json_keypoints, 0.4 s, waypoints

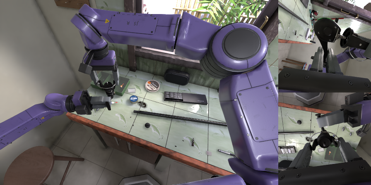R 489 62 308, -1 -1 -100, 16 99 -1, 71. L 437 71 239, -9 -100 -1, 13 -2 99, 14. Base. Head -9 50. Camera 126 -11 657, 63 -10 -77, -15 -99 0
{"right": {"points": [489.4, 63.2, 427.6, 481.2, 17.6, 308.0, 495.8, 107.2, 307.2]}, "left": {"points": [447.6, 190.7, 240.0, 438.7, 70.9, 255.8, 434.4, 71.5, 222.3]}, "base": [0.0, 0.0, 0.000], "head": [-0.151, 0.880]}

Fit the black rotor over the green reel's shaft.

{"right": {"points": [489.2, 62.9, 420.4, 481.8, 22.2, 300.8, 494.7, 102.0, 300.1]}, "left": {"points": [447.6, 190.7, 240.3, 437.7, 71.0, 249.5, 435.2, 71.4, 229.6]}}
